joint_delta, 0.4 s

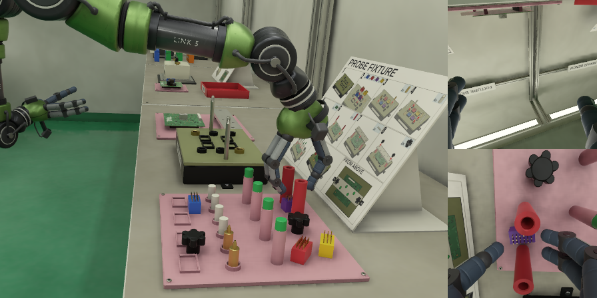R joints 5 15 68 12 -45 162, 615 -250 53, -1 1 -100, -99 -14 1, 43, tips 0 -31 145, 12 30 146, -12 30 146. L joints -8 -19 21 -113 -108 94, 148 365 79, 91 27 31, -32 94 14, 126, tips 0 75 145, 12 -74 147, -12 -74 147. Torso joints 816. Base. Camera 355 -961 325, 17 94 -28, 99 -16 6

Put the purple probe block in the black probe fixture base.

R500512435513553482501t500499500i500500500m500500500 L500500499500500501500t500500500i500500500m500500500 B500500500
